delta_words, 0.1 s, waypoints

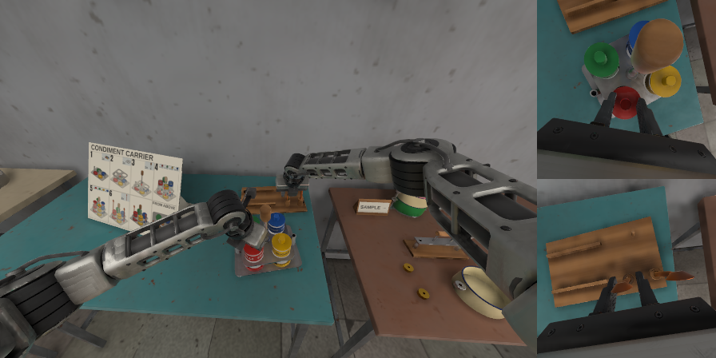R 80 477 545, -3 90 43, 100 0 7, 32. L -42 446 304, 18 93 31, 86 0 -51, 36. Base. Camera 557, 0 60 80, 100 0 0

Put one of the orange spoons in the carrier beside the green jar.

R down 1 tipaway 0 close 32 L up 16 cw 1 B500500500
